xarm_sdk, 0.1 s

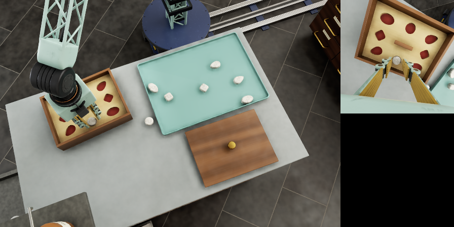R 777 -654 80, 1 0 -100, -34 94 0, 41. Camera 1200 -471 1083, -31 10 -94, 35 94 -2
arm.set_servo_cartesian([776.9, -653.5, 79.9, -179.9, 0.3, -160.0])
arm.set_gripper_position(196)

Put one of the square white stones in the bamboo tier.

arm.set_servo_cartesian([776.7, -633.2, 99.9, -180.0, 0.2, -160.0])
